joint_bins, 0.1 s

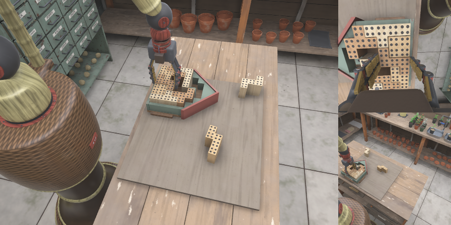R joints -33 13 37 103 1 28 127, 432 260 955, 0 0 -100, -100 8 0, 80. Torso joints 320. Base. Camera 605 -425 1646, -15 60 -78, 98 16 -6

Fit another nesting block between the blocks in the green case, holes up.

128 128 128 128 128 128 128 173 128 128 128 128
